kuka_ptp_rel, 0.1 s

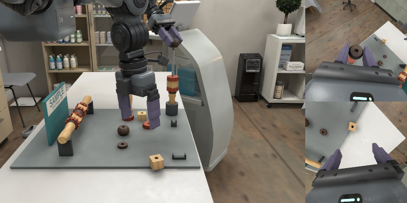R joints -32 111 17 130 -62 -1 -86, 358 -387 185, 9 0 -100, 71 -70 7, 94. L joints 85 49 -82 129 -50 -22 -69, 477 32 314, 49 -58 -65, -76 -65 0, 42. Torso joints 478. Camera 384 -1022 476, 1 93 -36, 100 -1 0

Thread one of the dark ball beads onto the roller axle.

L: PTP_REL {A1 -0.32, A2 0.02, A3 -0.14, A4 -0.03, A5 0.30, A6 -0.25, A7 -0.34}
L: GRIP(32.5)
